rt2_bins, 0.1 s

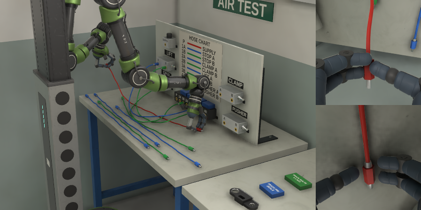R 496 -256 853, 18 1 -98, 91 39 17, 23, tips 0 -20 128, 12 20 131, -12 20 131. L 307 392 1039, 44 20 -88, -89 22 -39, 1, tips 0 10 128, 12 -5 129, -12 -11 131. Base. Camera -658 -2025 1776, 44 83 -35, 88 -47 -1

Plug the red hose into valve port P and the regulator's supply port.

0 128 128 128 128 128 128 206 128 128 128 128 128 128 128 128 128 128 128 128 128 128 128 255 128 128 128 128 128 128 128 128 128 128 128 128
